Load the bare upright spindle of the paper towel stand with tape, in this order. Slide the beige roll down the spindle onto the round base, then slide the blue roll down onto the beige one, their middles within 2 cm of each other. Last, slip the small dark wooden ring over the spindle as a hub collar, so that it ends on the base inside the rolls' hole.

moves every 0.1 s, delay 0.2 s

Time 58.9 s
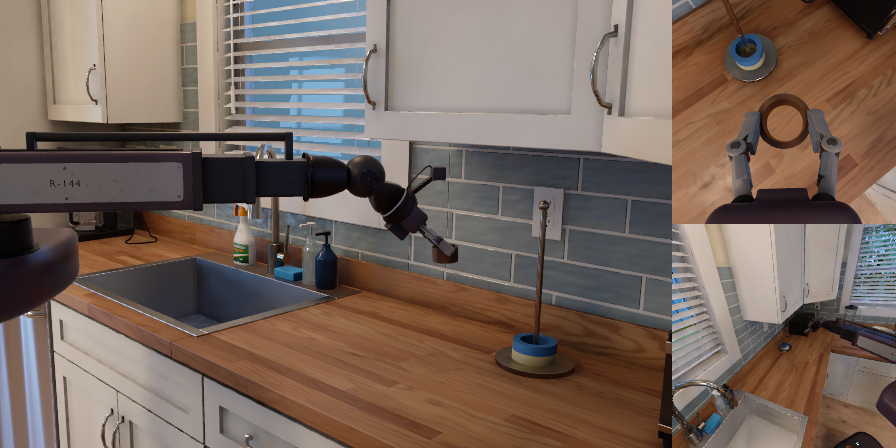C509 R552558555577562515519500402039e490527543

R538478531504497486500
R538478532504497486500
R536477532504497486500
R535477532504497486500
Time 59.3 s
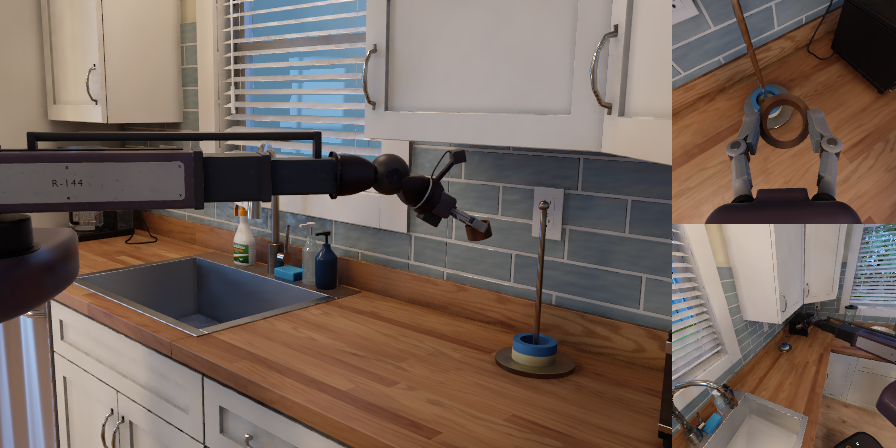C509 R569549568587544522524500403039e502527552

R536478532504498487500
R537481530503498489500
R538486526502498492500
R537491520502499495500
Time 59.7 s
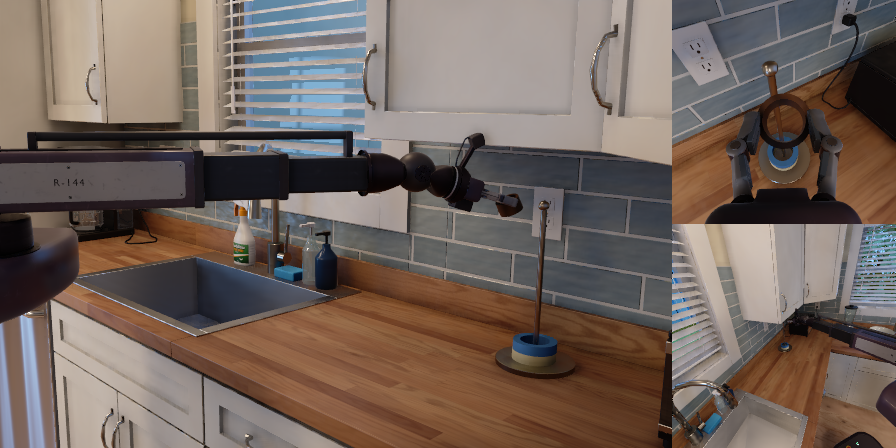C509 R585540581593525526527500404039e516527562

R528496512
R517499506
R507499502
hold
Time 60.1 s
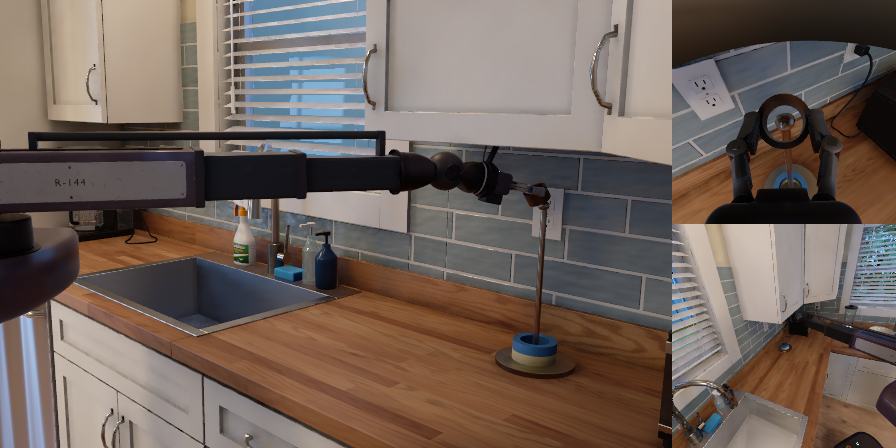C509 R598538587594521528528500404039e528527567

hold
R501503500499500502500
R503507501498500504500
R506512502498500507500
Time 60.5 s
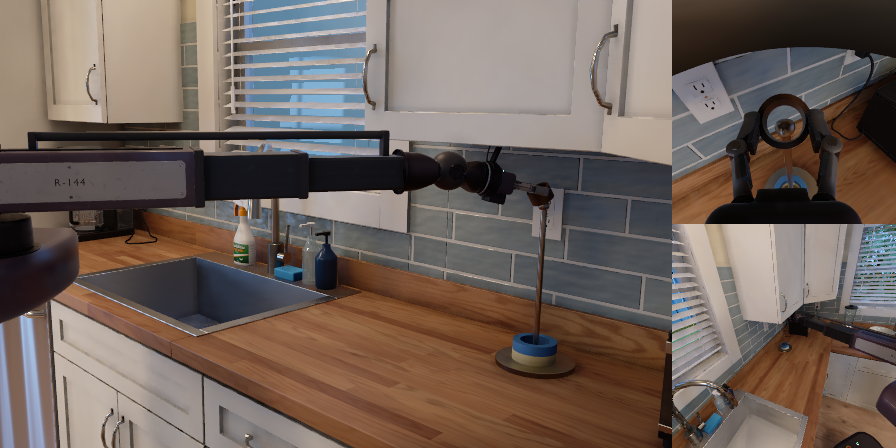C509 R599538587594522528528500404039e529527567

R508517503497500510500
R508519503496500511500
R505519502496500511500
R502518501496500511500
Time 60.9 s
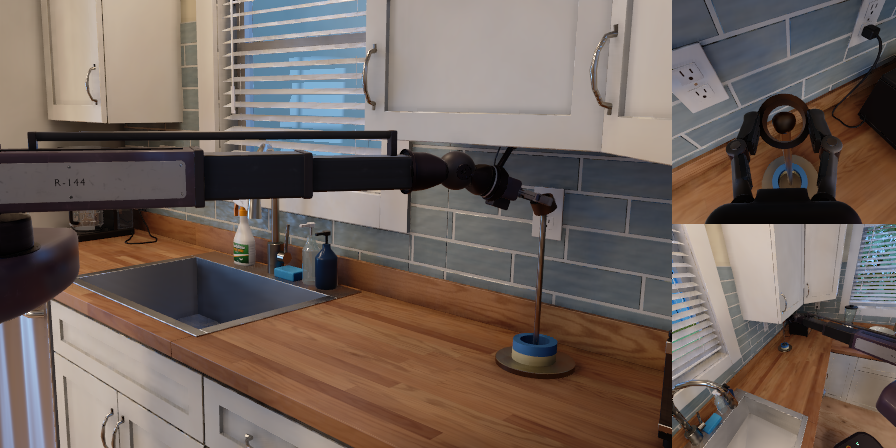C509 R602545588590535526528500404039e534527569

R500518500497500511500
R500517500497500511500
R500516500497500511500
R500513500497500509500
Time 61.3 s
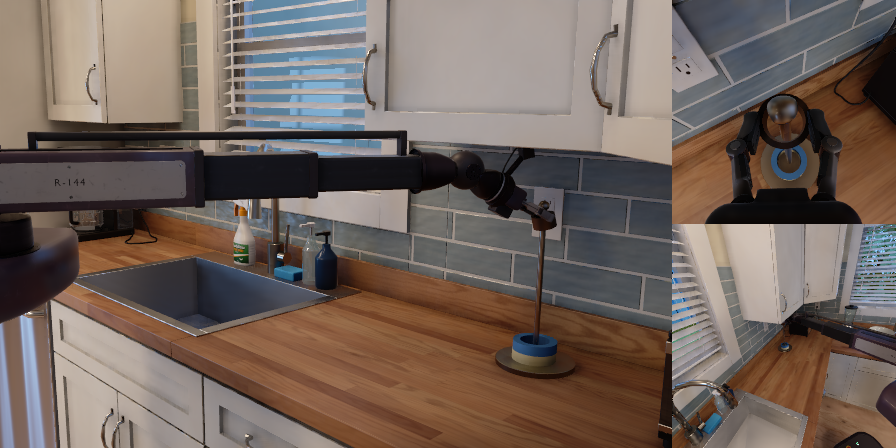C509 R602552588583550524528500404039e538527570

R501508500498499506500
R501504500
R500501500
hold
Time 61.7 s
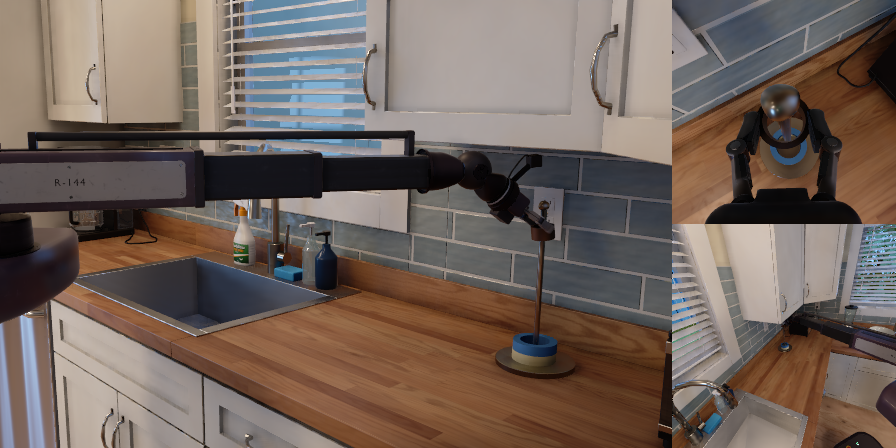C509 R603556588577559524529500404039e541527571

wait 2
R500503500
R500508500e500508501
R500513500e500513501
R500518500e500517501
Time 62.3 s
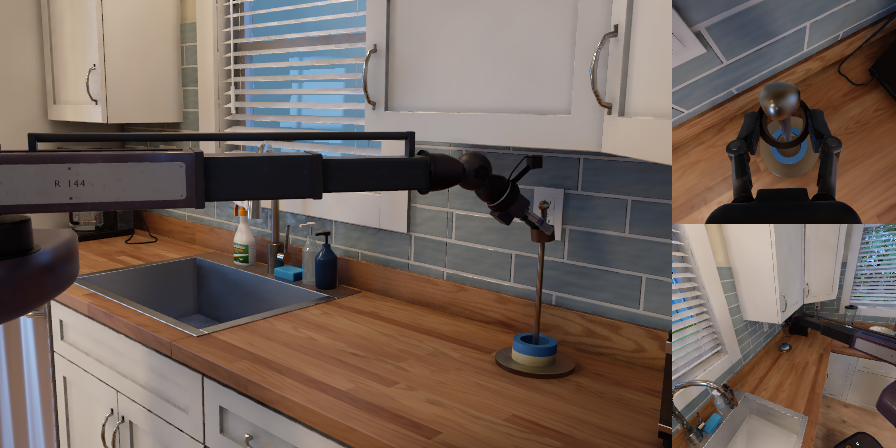C509 R602558589577559524529500404039e541529571

R500522500e501521501
R500527500e502522501
R500529500e503522501
R500526499e501521501
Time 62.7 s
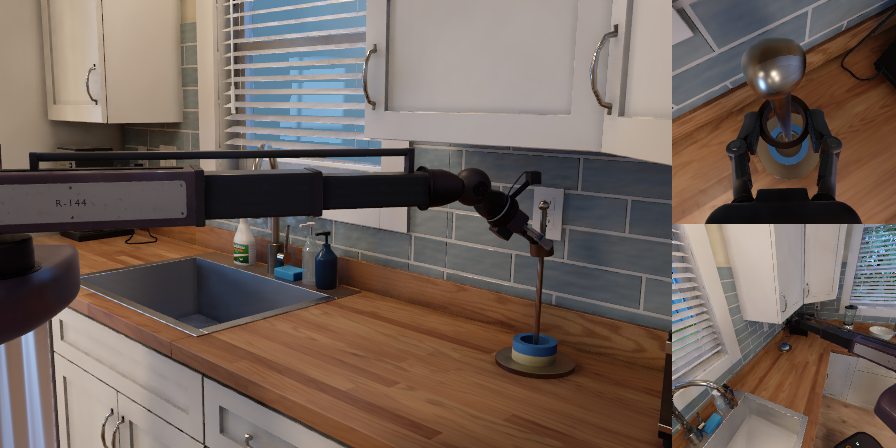C509 R602567589577559523529500404039e541538571

R500526499e501522501
R500525500e501522501
R500525500e500522501
R500526500e501521501
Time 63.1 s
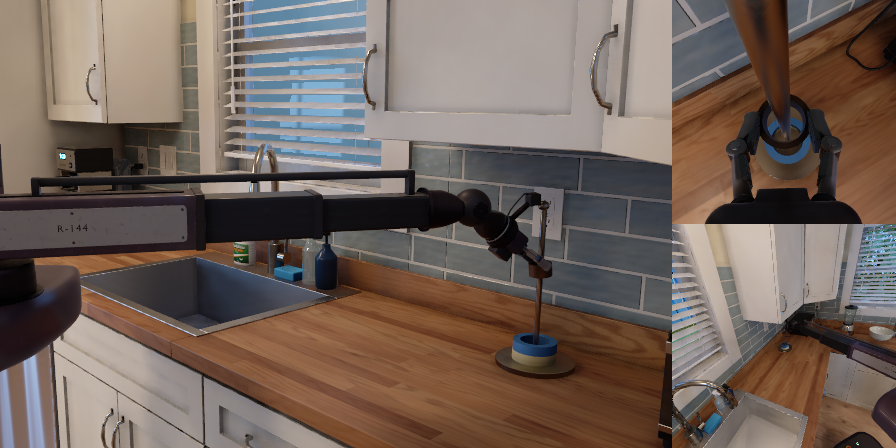C509 R602577588576560523529500404039e541548571

R500526500e501522501
R500525500e500522501
R500525500e500522501
R500526500e501522501
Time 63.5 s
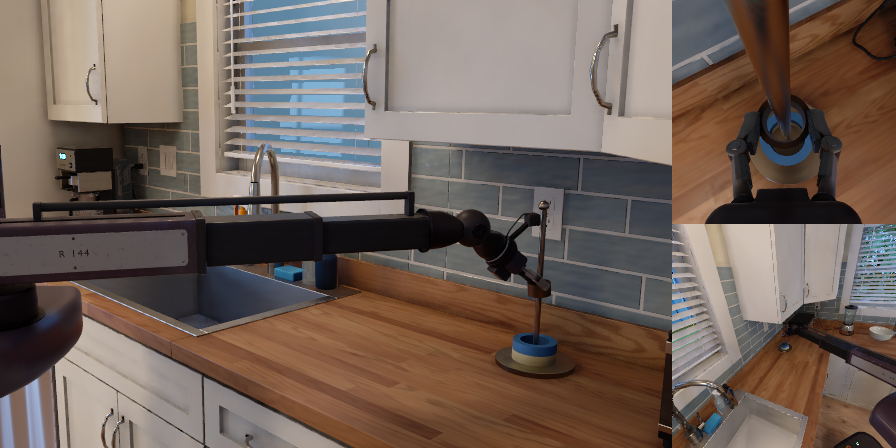C509 R602587589576560523529500404039e541558571

R500526500e501522501
R500526500e500522501
R500525500e500522501
R500524500e500522500
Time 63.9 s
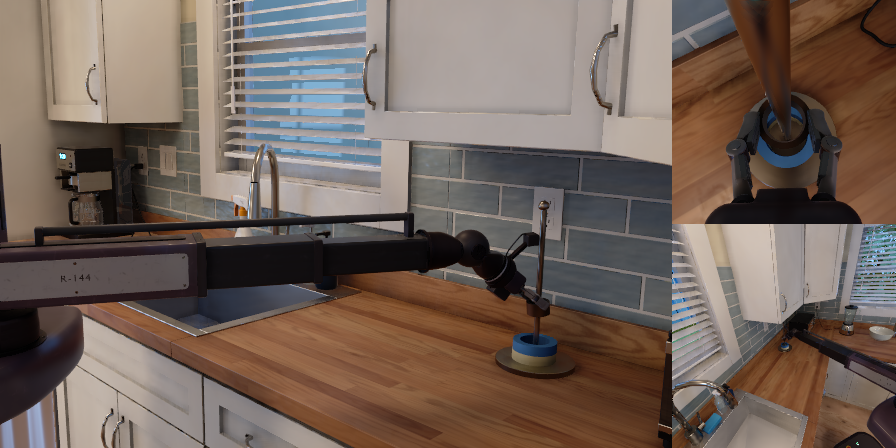C509 R602597589576560523529500404039e541568571

R500522500e499522500
R500518500e498521500
R500512499e499513500
hold
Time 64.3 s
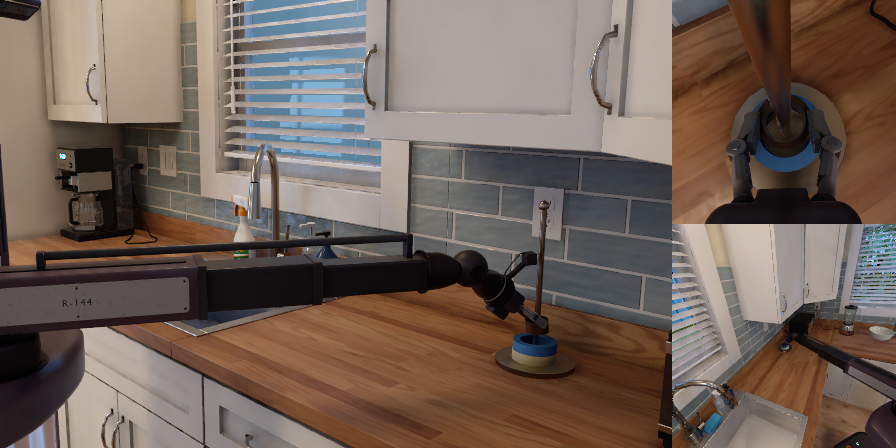C509 R602606589577559523529500404039e541578571

R500500500
hold
hold
R499503500499500502500
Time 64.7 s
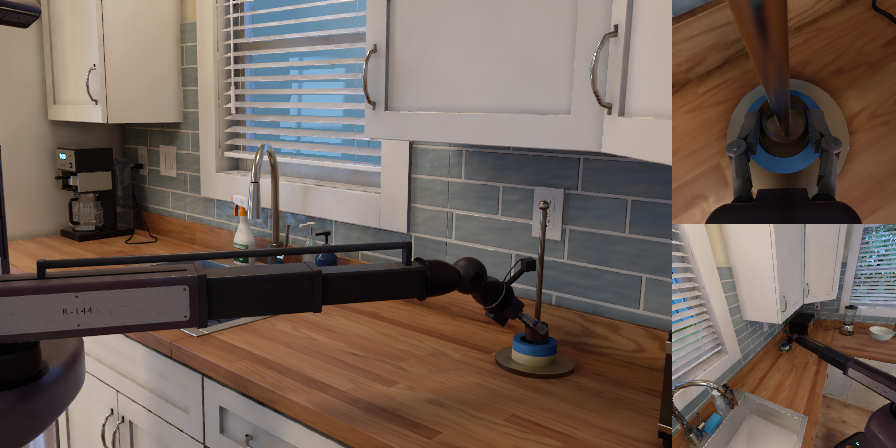C509 R602608589577559524529500404039e541579571

R497506500498500504500
R498508501498500506500
R500509501498500507500
R501508500498500506500
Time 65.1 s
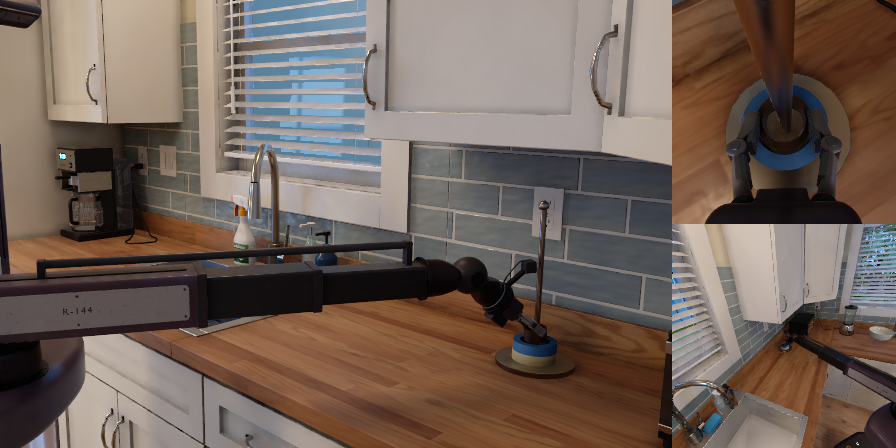C509 R602610589574563522529500404039e542579571

R501506500498500505500
R501503500
hold
hold
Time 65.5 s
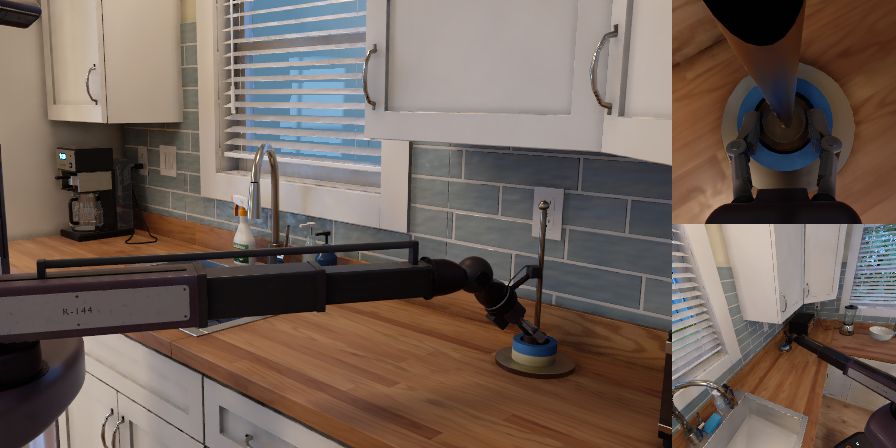C509 R602613589570569521529500404039e545579572

R500500500500500500531
hold
hold
hold
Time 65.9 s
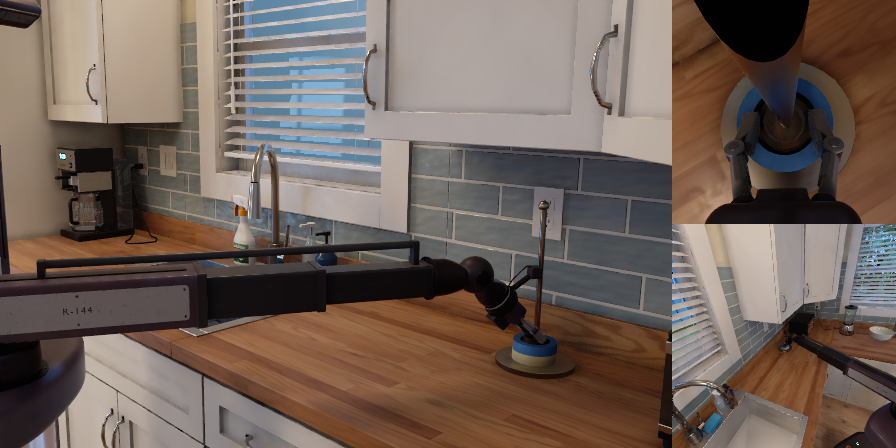C509 R602613589569569521529500404050e545579572

hold
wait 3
R499499500
R495498498501500499500
R489496496501500497500
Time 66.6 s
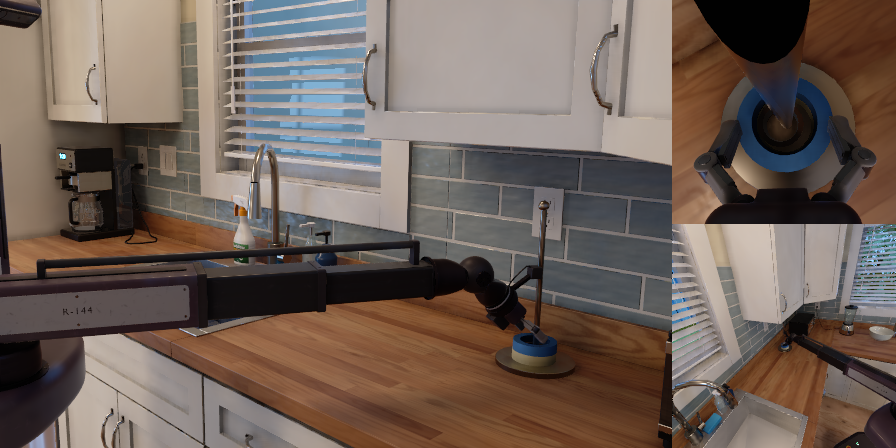C509 R602613589570569521529500404070e544579572

R479495493501500496500
R471495491501500496500
R463495488501500496500
R457496486501500497500
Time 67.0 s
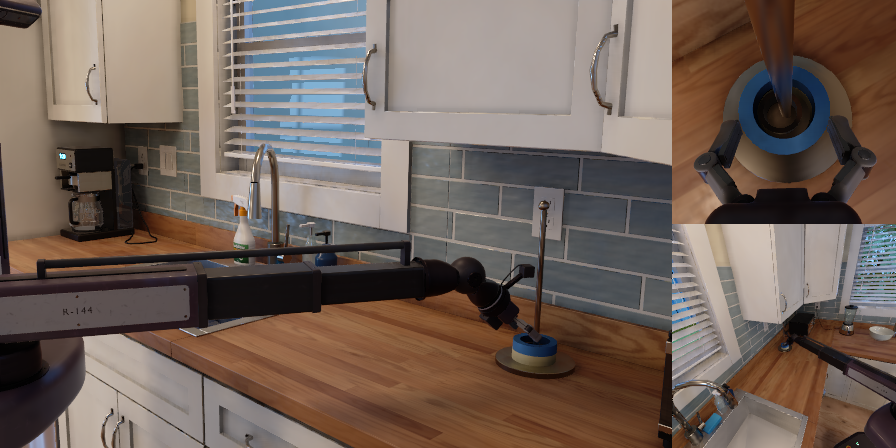C509 R595611587572566522529500404070e534579569

R457496486501500497500
R463497487501500498500
R474498491501500499500
R485499495
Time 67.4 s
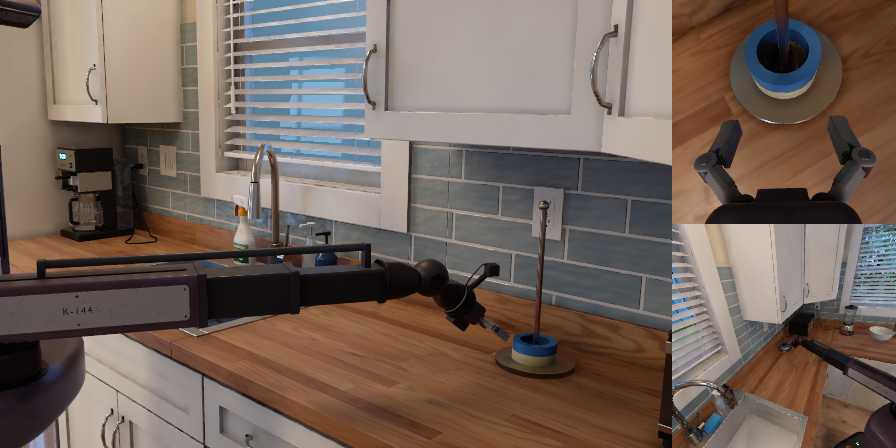C509 R577609581575562522529500404070e515579563

R493499498
hold
hold
hold
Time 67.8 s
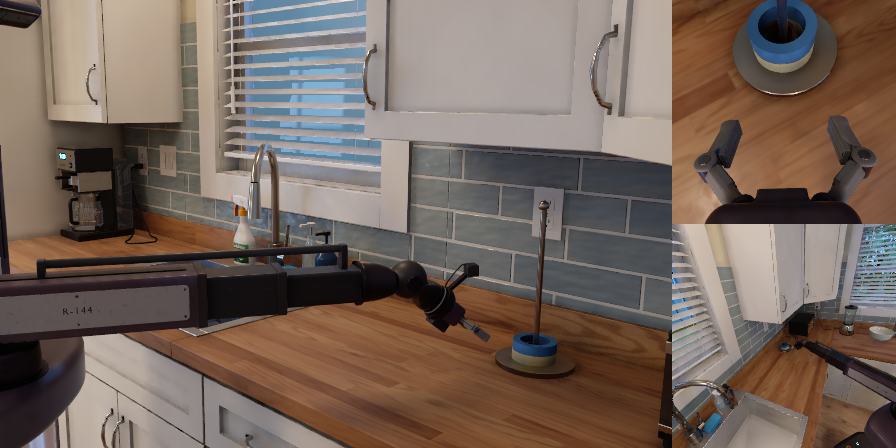C509 R571608580576561523529500404070e510579562

hold
hold
hold
hold
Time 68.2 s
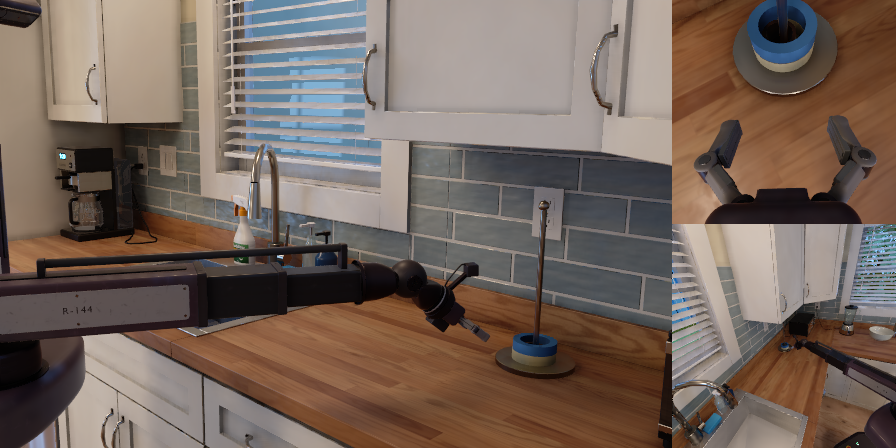C509 R571609580576561523529500404070e511579562

hold
hold
hold
hold
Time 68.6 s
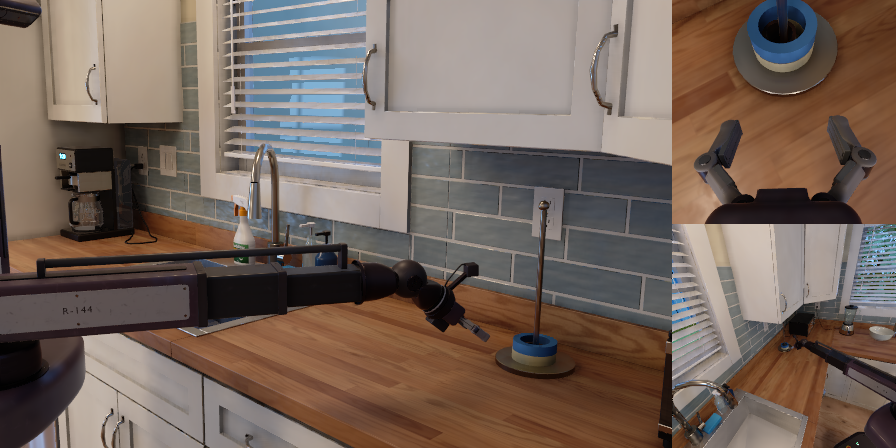C509 R571609580576561523529500404070e511579562

done
